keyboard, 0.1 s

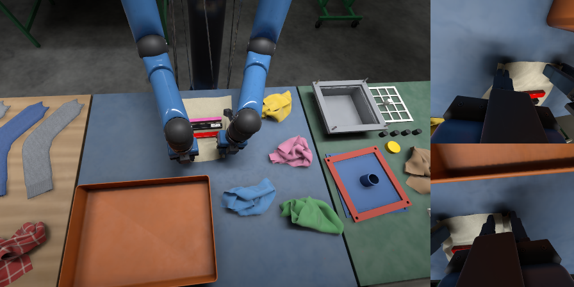R -71 691 228, 0 100 0, -98 0 -20, 36. L 66 686 260, -23 97 -2, -97 -23 -7, 2. Base. Camera 704, 5 92 39, 100 -6 0

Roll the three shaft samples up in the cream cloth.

R> x6 L> x2
